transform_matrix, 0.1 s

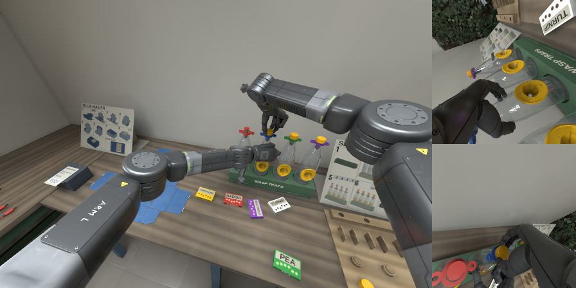R 639 -226 308, -1 0 -100, 51 -86 0, 23, tips 15 28 124, 24 65 125, 7 67 125, -10 43 56, -22 42 51. L 631 -227 205, 89 -24 -38, 27 96 1, 53, tips 15 -12 124, 23 -81 125, 7 -79 125, -10 -43 56, -22 -42 51. Base. Head 0 36. Camera 85 -2 647, 80 0 -59, 0 -100 0
right matrix: 0.860 0.510 -0.006 0.639 0.510 -0.860 0.001 -0.226 -0.005 -0.004 -1.000 0.308; gripper: 0.023; thumb: 0.015 0.028 0.124; index: 0.024 0.065 0.125; middle: 0.007 0.067 0.125; ring: -0.010 0.043 0.056; little: -0.022 0.042 0.051
left matrix: -0.362 0.266 0.894 0.631 0.105 0.964 -0.244 -0.227 -0.926 0.006 -0.377 0.205; gripper: 0.053; thumb: 0.015 -0.012 0.124; index: 0.023 -0.081 0.125; middle: 0.007 -0.079 0.125; ring: -0.010 -0.043 0.056; little: -0.022 -0.042 0.051
base: 0.000 0.000 0.000
head: 0.002 0.627

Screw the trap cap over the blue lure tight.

right matrix: 0.873 0.487 0.002 0.638 0.487 -0.873 0.002 -0.227 0.002 -0.001 -1.000 0.309; thumb: 0.015 0.027 0.124; index: 0.024 0.066 0.125; middle: 0.007 0.068 0.125; ring: -0.010 0.043 0.055; little: -0.021 0.042 0.051
left matrix: -0.362 0.265 0.893 0.632 0.104 0.964 -0.244 -0.227 -0.926 0.004 -0.377 0.204; gripper: 0.038; thumb: 0.019 -0.044 0.117; index: 0.022 -0.063 0.122; middle: 0.007 -0.065 0.122
head: 0.004 0.629
